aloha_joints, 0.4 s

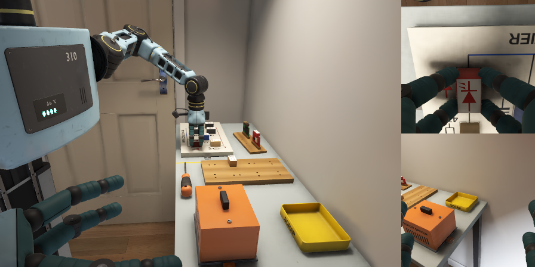R joints -12 5 45 140 -89 89 -133, 383 -258 256, 69 71 -17, 71 -70 -2, 112, tips 19 -66 131, 19 66 131, -19 66 131, -19 -66 131. L joints 48 106 -76 122 85 -62 -57, 299 448 42, 0 0 -100, -25 97 0, 17, tips 18 17 130, 19 -16 130, -19 -15 130, -19 18 130. Torso joints 703. Base. Camera 481 -428 435, -17 91 -37, 98 19 1
[0.841, 1.851, -1.330, 2.132, 1.482, -1.077, -0.990, 0.15, 0.018, 0.017, 0.130, 0.019, -0.016, 0.130, -0.019, -0.015, 0.130, -0.019, 0.018, 0.130, -0.205, 0.086, 0.788, 2.447, -1.547, 1.545, -2.327, 1.00, 0.019, -0.066, 0.131, 0.019, 0.066, 0.131, -0.019, 0.066, 0.131, -0.019, -0.066, 0.131, 0.703, 0.000, 0.000, 0.000]

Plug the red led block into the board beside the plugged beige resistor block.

[0.845, 1.863, -1.326, 2.139, 1.494, -1.075, -0.998, 0.02, 0.018, -0.001, 0.122, 0.019, 0.012, 0.116, -0.019, 0.012, 0.116, -0.019, -0.009, 0.117, -0.205, 0.086, 0.789, 2.447, -1.546, 1.545, -2.328, 1.00, 0.019, -0.066, 0.131, 0.019, 0.066, 0.131, -0.019, 0.066, 0.131, -0.019, -0.066, 0.131, 0.704, 0.000, 0.000, 0.000]
